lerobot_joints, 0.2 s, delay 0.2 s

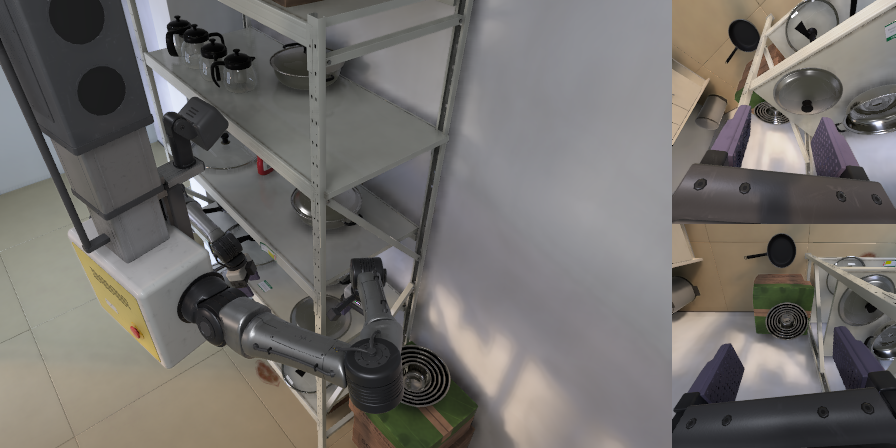R joints -12 105 6 133 96 -76 45, 337 -394 460, 0 0 -100, 0 100 0, 94. L joints 61 37 -99 131 -138 72 -138, 329 59 260, 18 -28 -94, 85 53 0, 64. Torso joints 497. Base. Camera -324 -844 1484, 58 48 -66, 65 -76 1
{"right_j1.pos": -12.1, "right_j2.pos": 104.5, "right_j3.pos": 6.5, "right_j4.pos": 133.4, "right_j5.pos": 96.4, "right_j6.pos": -76.0, "right_j7.pos": 45.1, "right_grip.pos": 100, "left_j1.pos": 60.6, "left_j2.pos": 36.6, "left_j3.pos": -98.5, "left_j4.pos": 131.2, "left_j5.pos": -137.8, "left_j6.pos": 72.0, "left_j7.pos": -138.4, "left_grip.pos": 68, "t1.pos": 496.9, "forward.pos": 0.0, "left.pos": 0.0, "turn_left.pos": 0.0}

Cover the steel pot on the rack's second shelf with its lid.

{"right_j1.pos": -11.3, "right_j2.pos": 104.6, "right_j3.pos": 6.7, "right_j4.pos": 133.4, "right_j5.pos": 97.1, "right_j6.pos": -76.6, "right_j7.pos": 44.9, "right_grip.pos": 100, "left_j1.pos": 61.0, "left_j2.pos": 36.7, "left_j3.pos": -98.1, "left_j4.pos": 131.7, "left_j5.pos": -137.1, "left_j6.pos": 72.5, "left_j7.pos": -138.3, "left_grip.pos": 68, "t1.pos": 455.5, "forward.pos": 0.0, "left.pos": 0.2, "turn_left.pos": 0.0}
